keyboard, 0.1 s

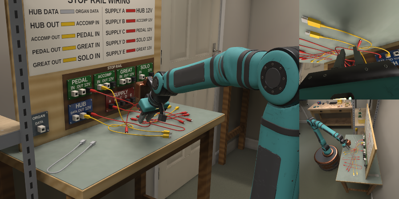R -15 445 1303, -35 77 53, -83 0 -55, 26. Base. Camera 1374, 0 27 96, 100 -1 0

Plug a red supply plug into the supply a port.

> a5 f1 s4 i1 e3 j1
